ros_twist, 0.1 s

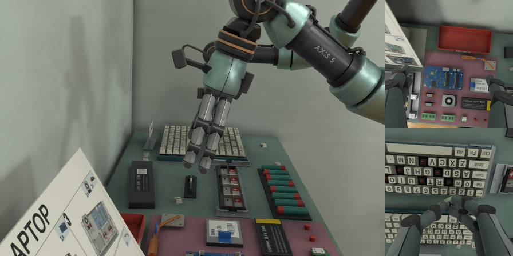R 463 -450 872, 0 1 -100, -6 100 1, 3, tips 0 -11 146, 12 12 147, -12 5 146. L 541 237 1038, 31 0 -95, 0 -100 0, 126, tips 0 75 145, 12 -74 147, -12 -74 147. Base. Camera 577 953 1255, -4 -97 -26, -100 3 5

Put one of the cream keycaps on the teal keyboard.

right_twist: {linear: {x: -0.091, y: -0.165, z: 0.000}, angular: {x: -0.05, y: 0.01, z: -1.06}}
right_gripper: {position: 0.000}
right_thumb: {thumb_x: 0.000, thumb_y: 0.000, thumb_z: 0.000}
right_index: {index_x: 0.000, index_y: 0.000, index_z: 0.000}
right_middle: {middle_x: 0.000, middle_y: 0.000, middle_z: 0.000}
left_twist: {linear: {x: 0.000, y: 0.000, z: 0.000}, angular: {x: 0.00, y: 0.00, z: 0.00}}
left_gripper: {position: 0.126}
left_thumb: {thumb_x: 0.000, thumb_y: 0.000, thumb_z: 0.000}
left_index: {index_x: 0.000, index_y: 0.000, index_z: 0.000}
left_middle: {middle_x: 0.000, middle_y: 0.000, middle_z: 0.000}
cmd_vel: {linear: {x: 0.000, y: 0.000}, angular: {z: 0.00}}
